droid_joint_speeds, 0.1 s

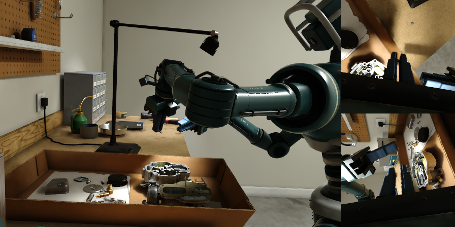R joints 38 -9 -48 92 -120 53 46, 402 260 173, 6 97 -23, 25 -24 -94, 12. L joints 82 84 -72 120 90 -72 -145, 439 334 171, 42 -21 -88, -6 -98 21, 6. Torso joints 430. Camera -231 1007 368, 67 -73 -16, -73 -68 6

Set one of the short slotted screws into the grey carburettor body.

[-0.01, -0.05, -0.01, -0.06, -0.03, -0.05, 0.03, 0.89, 0.00, 0.00, 0.00, 0.00, 0.00, 0.00, 0.00, 0.96, 0.000]
